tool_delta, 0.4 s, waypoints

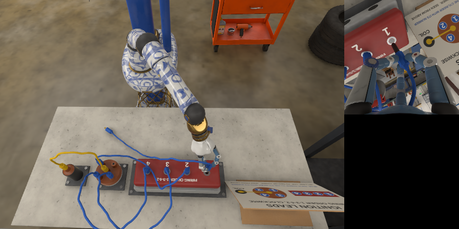R 119 812 253, 24 85 -47, 53 -52 -67, 17, tips 0 -16 144, 17 7 146, -15 5 146. Base. Camera 1014, -3 85 52, 100 3 0

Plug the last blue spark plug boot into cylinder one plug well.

R500498503499500499485t500510495i479490489m520492489
